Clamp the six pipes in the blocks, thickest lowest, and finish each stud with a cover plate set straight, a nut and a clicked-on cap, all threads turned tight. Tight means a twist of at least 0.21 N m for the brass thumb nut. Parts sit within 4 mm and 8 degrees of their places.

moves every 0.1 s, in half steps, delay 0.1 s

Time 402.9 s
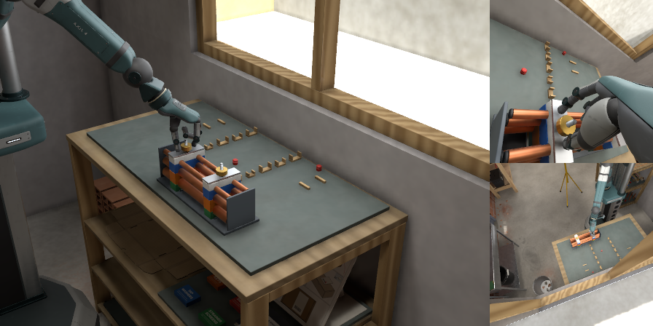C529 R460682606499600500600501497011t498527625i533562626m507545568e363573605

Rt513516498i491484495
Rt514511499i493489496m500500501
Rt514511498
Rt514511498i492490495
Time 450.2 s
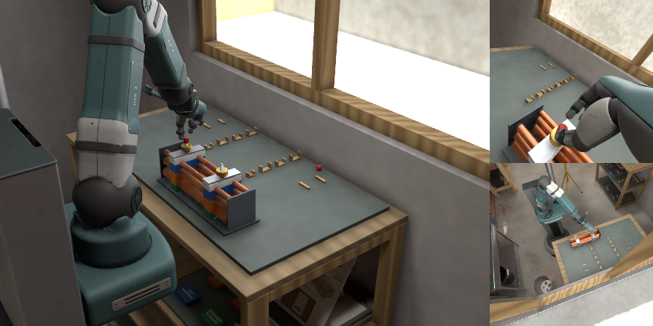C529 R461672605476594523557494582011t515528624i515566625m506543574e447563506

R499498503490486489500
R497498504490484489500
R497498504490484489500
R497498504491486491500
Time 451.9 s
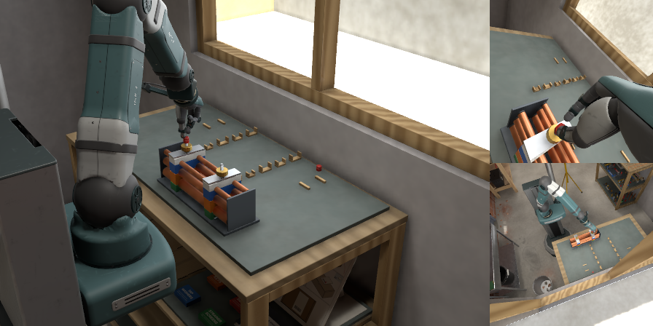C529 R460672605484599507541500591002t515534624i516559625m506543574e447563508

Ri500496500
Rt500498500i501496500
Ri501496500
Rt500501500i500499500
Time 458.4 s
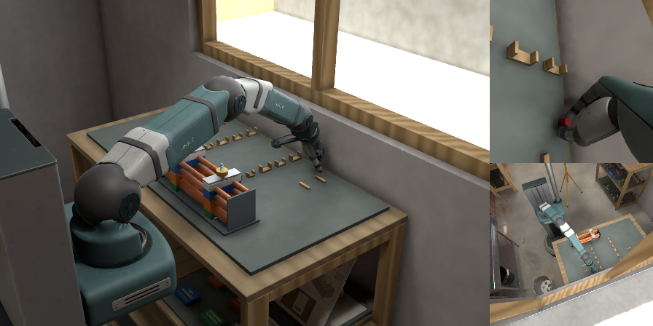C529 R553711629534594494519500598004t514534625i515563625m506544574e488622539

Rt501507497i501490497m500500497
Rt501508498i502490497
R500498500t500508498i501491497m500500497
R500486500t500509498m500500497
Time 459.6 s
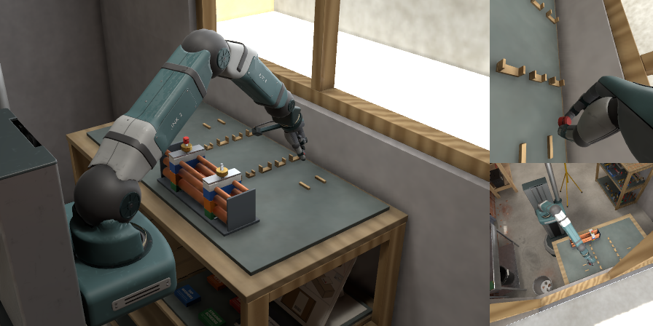C529 R538695616534594495516500599001t515536624i516560625m507544565e479593530

R423448434498496501500
R423448434498494501500
R424450434498494501500
R421454431498494501500
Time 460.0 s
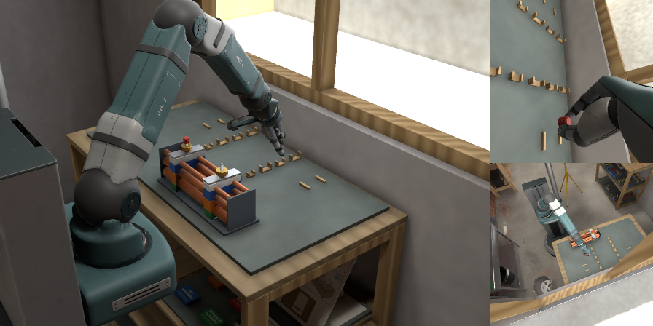C529 R521684602535594496512500599001t515536624i516560625m507544563e468575518

R419458432498494501500
R418464430498494501500
R417470428498492501500
R416478427498492501500
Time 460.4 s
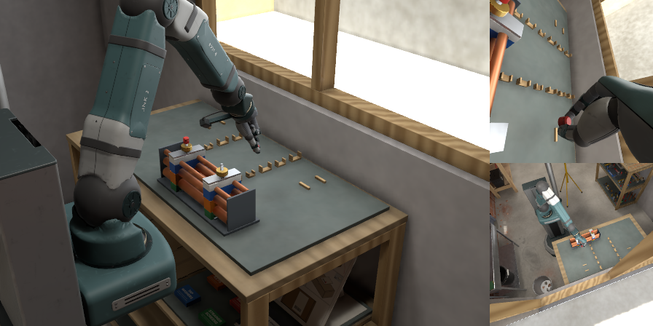C529 R505675588535594498507500600001t515536624i516560625m507544563e457563504

R417486428498490501500
R431494441498492501500
R449500459498494501500
R471502479498496501500
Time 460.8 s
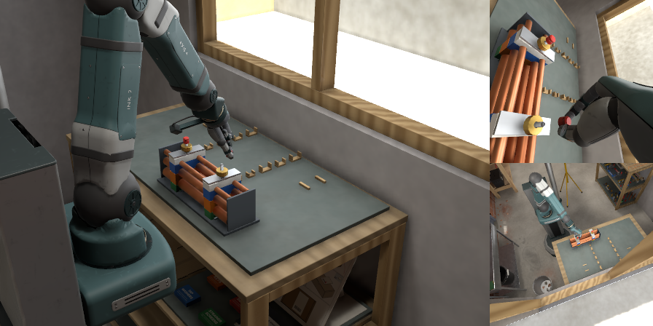C529 R488671573535594500501500600001t515536624i516560625m507544563e448557489

hold
hold
hold
R500500500
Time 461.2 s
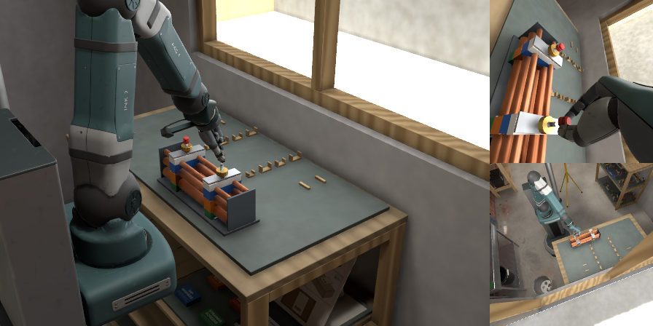C529 R485672570535594500499500600001t515536624i516560625m507544563e446556486

R502502499
R502506499502502499500
R502508499
R503510496
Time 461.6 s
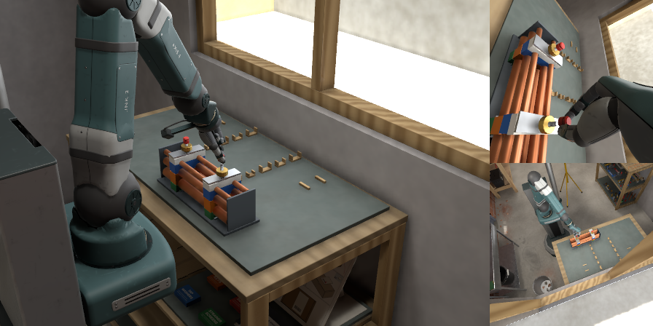C529 R485672570535594501500499600001t515536624i516560625m507544563e446557487

R501510497
R502510499502500499500
R500510500
R499510498
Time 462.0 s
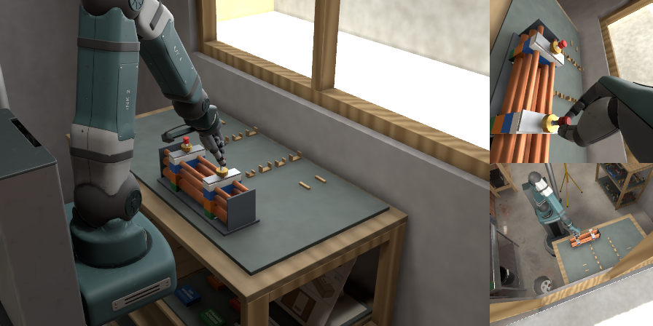C529 R485674570535594501500499600001t515536624i516560625m507544563e447557488

R500508500
R500508500
hold
hold
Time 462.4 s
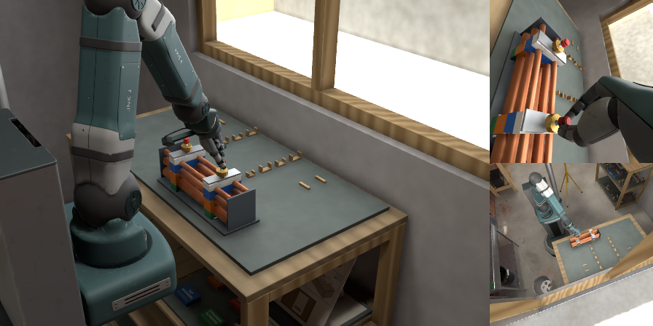C529 R485676570535594501500499600001t515536624i516560625m507544563e448557490

hold
Rt501504499i501495499
Rt500501500i500499500
Rt500498500i500502500
Rt500496500i500504500
hold
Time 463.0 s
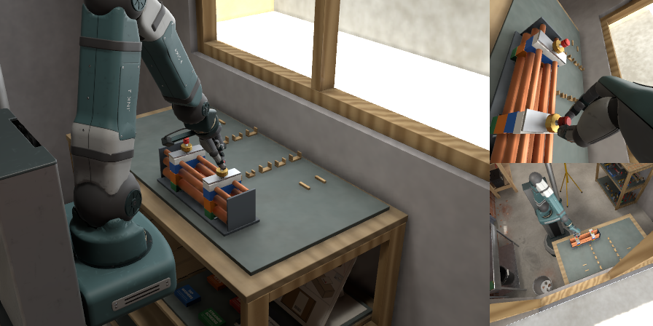C529 R485676570535594501500499600003t515534624i515561625m507544563e448557490

hold
Rt500497500i499500500m500499505
Rm500500506
R500492500501502502500i500501500m500499505
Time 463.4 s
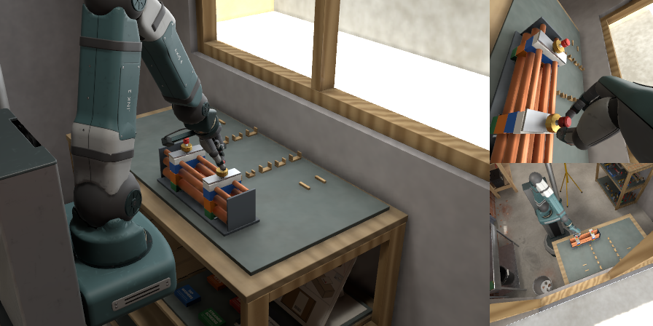C529 R485676570535594501500499600008t515531624i515565625m507544564e448557490

R500478500499504503500t500498500m500500503
R501474502498506505500m500500502
R501484502500510509500m500500502
R502494504501514511500t501500500m500500502
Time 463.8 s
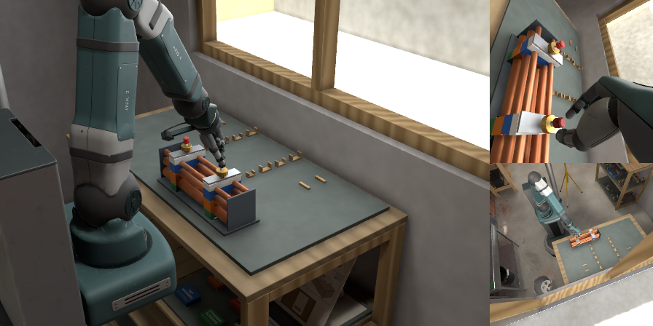C529 R485673570533594500502499600011t514529624i515566625m507543569e447557487

R502496504500514513500m500500502
R501496502500514513500m499500502
R501498502500514513500m499500502
R501498502501514511500m500500502
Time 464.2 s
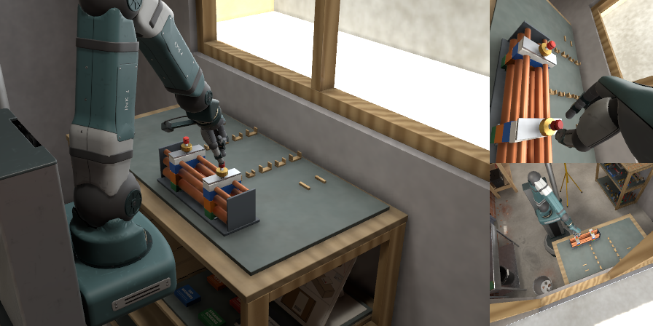C529 R485672571524597498512499599011t515528624i515566625m507543571e447557487

R501498502501512511500m500500502
R501498502499510507500
hold
Rm500501501
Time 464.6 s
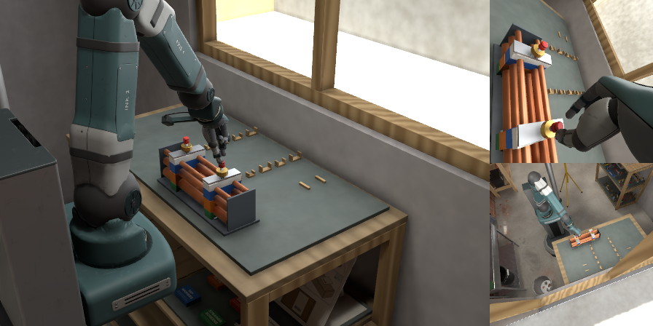C529 R485672571517599496521500598011t515528624i516566625m506543574e447557488

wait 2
Rt500504500i500496500
hold
Ri500496500
Rt500503500i500496500
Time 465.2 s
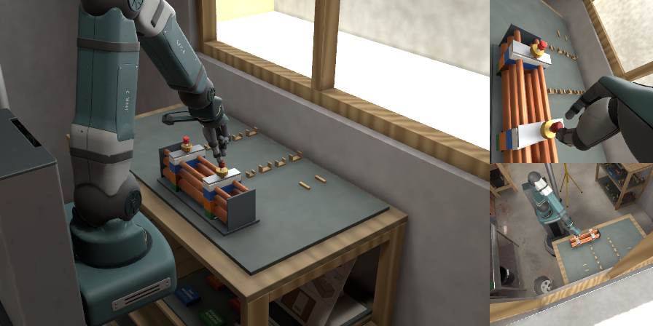C529 R485672571516599496522500598007t515531624i516563625m506544574e447557488

Rt500503500i500496500
Rt499503500i500496500
Rt500503500i501495500
Rt500503500i501495500
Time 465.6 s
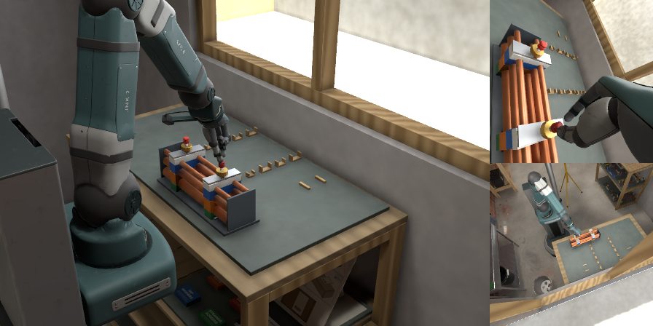C529 R485672571517599496522500598002t515534624i516559625m506544574e447557488

Rt500504500i500495500
Ri500495500
Rt500504500i500496500
Rt500504500
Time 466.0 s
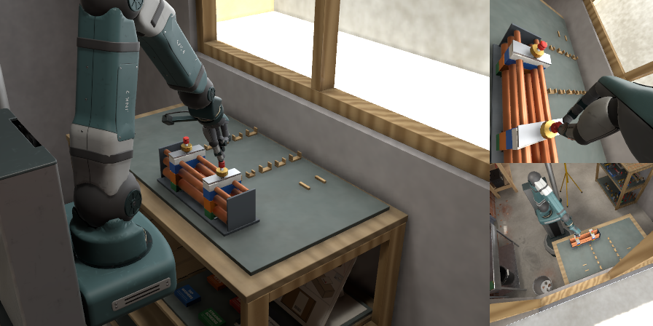C529 R485672571517599496522500598000t515538624i516554626m506544574e447557488

R500502500t500504500
R500508500t500502499i501496499
R499512498500500500500t500504498i501494498m500500498
R499512498m500500497
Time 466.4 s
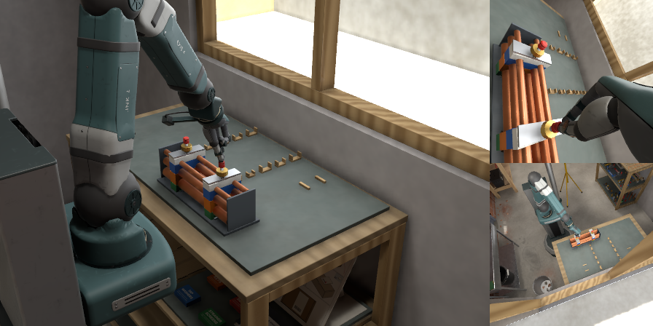C529 R485672571517599496522500598000t515540625i516552626m506544574e447557488

R499514498t501508498i502490497m500500497
R500518500i502490496m500500497
R499522498t502510497i502489496m500500497
R499526498t502511496i502488495m500500497
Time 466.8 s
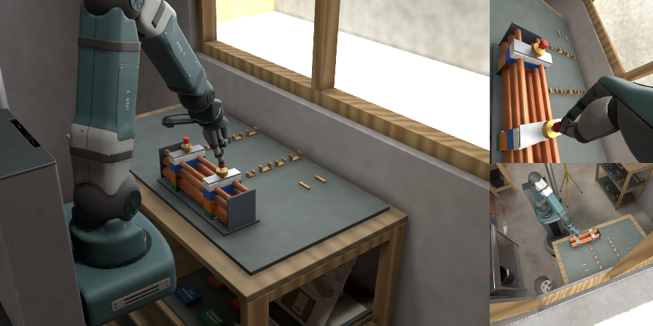C529 R485673571517599497522500598000t514540624i517550625m506544571e448557489

R499530498
R501502502500500500500t503513496i502487495m500500498
R500502500498500501500t502515495i501486494m500500498
Ri501485494m500500498
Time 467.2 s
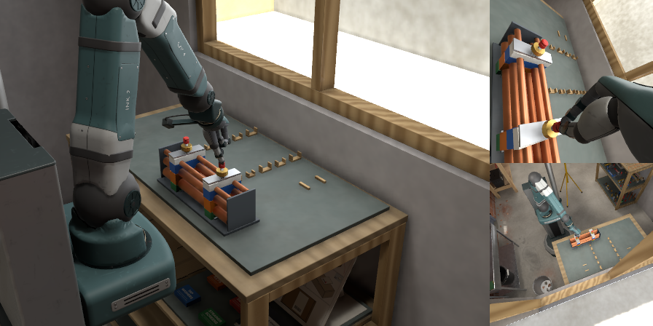C529 R485673571517599497522500598000t515539624i519549625m506544568e448557489

Rt502517494i501485493m500500498
Rt503516495i503486494
Rt503517494i503485493m500501498
R500502500
R499484498t503512495i502490496m500500501
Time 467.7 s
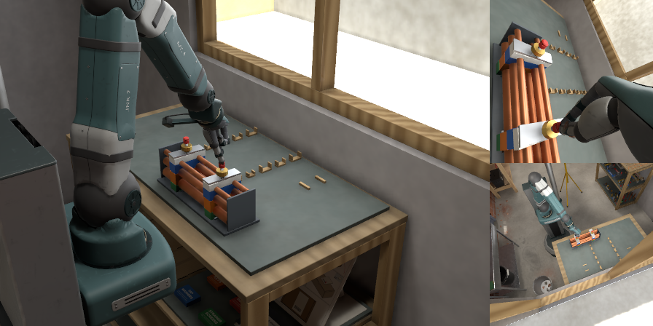C529 R485673571517599496522500598000t514539625i517548625m506544565e447557489

R499462498501502502500t502500499i500504500m500499505
R499434494503510505500t502488500i498518502m500500506
R498412488504518512500t501486500i498516500m500500506
R496402484504524516500i498514500m500500505
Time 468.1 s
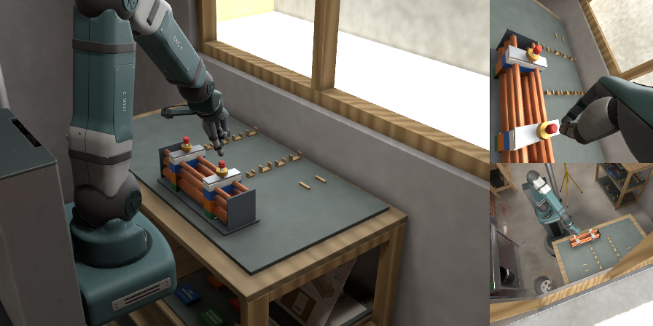C529 R485666571515599497524500597000t515538624i517553625m506544569e445556483

R495402482505526518500t500494500m500500502
R497420486506524515500m500500502
R499442489504518512500
R502468495501510506500m500499501
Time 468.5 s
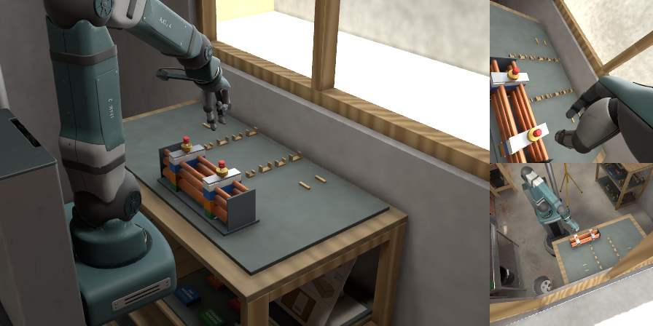C529 R483646567503600499541500591014t515526624i515567625m506544573e438555469

R501488497
hold
R500500500500500500500
hold
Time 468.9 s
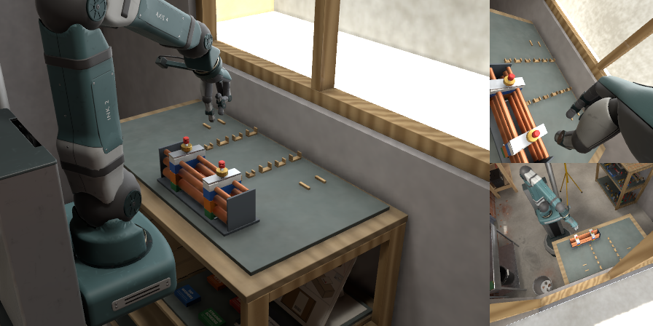C529 R483642566500600500545500589014t515526624i515567625m506543574e437555466

hold
hold
hold
hold
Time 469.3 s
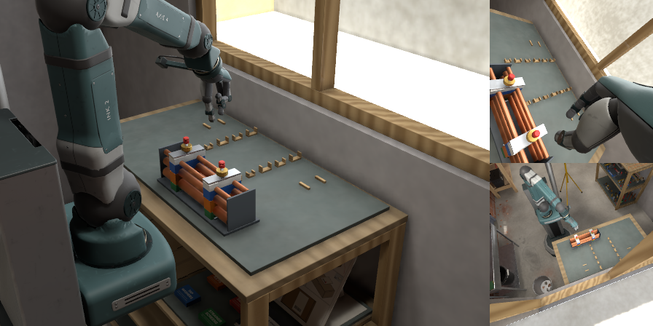C529 R483642567500600500545500589014t515526624i515567625m506543574e437555466

hold
hold
hold
hold
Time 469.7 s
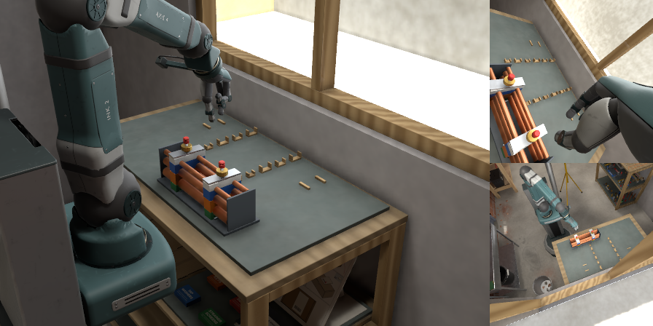C529 R483642567500600500545500589014t515526624i515567625m506543574e437555466

done
